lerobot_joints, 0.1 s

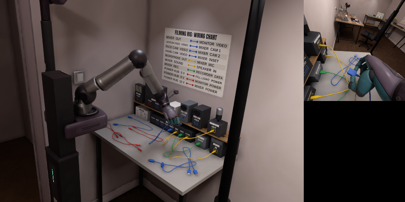R joints 46 53 40 99 89 -67 -14, 531 -276 184, 35 -17 -92, -44 -90 0, 7, tips 20 32 107, 18 62 109, 6 45 63, -10 42 56, -20 38 54. Torso joints 789. Base. Camera -594 -1186 858, 66 67 -34, 72 -69 5
{"j1.pos": 46.2, "j2.pos": 53.1, "j3.pos": 39.8, "j4.pos": 98.7, "j5.pos": 89.0, "j6.pos": -66.9, "j7.pos": -13.9, "grip.pos": 7, "thumb_x.pos": 19.5, "thumb_y.pos": 31.7, "thumb_z.pos": 107.0, "index_x.pos": 17.9, "index_y.pos": 61.7, "index_z.pos": 108.5, "middle_x.pos": 6.2, "middle_y.pos": 45.0, "middle_z.pos": 62.6, "ring_x.pos": -10.2, "ring_y.pos": 42.3, "ring_z.pos": 56.2, "little_x.pos": -20.3, "little_y.pos": 37.7, "little_z.pos": 53.9, "t1.pos": 788.7, "forward.pos": 0.0, "left.pos": 0.0, "turn_left.pos": 0.0}

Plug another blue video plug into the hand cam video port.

{"j1.pos": 49.3, "j2.pos": 58.8, "j3.pos": 38.7, "j4.pos": 91.7, "j5.pos": 75.4, "j6.pos": -50.4, "j7.pos": -30.9, "grip.pos": 0, "thumb_x.pos": 21.6, "thumb_y.pos": 58.2, "thumb_z.pos": 87.8, "index_x.pos": 24.4, "index_y.pos": 34.5, "index_z.pos": 87.2, "middle_x.pos": 6.2, "middle_y.pos": 45.0, "middle_z.pos": 62.6, "ring_x.pos": -10.5, "ring_y.pos": 42.6, "ring_z.pos": 55.5, "little_x.pos": -19.4, "little_y.pos": 37.7, "little_z.pos": 54.3, "t1.pos": 789.8, "forward.pos": -0.1, "left.pos": 0.0, "turn_left.pos": 0.0}
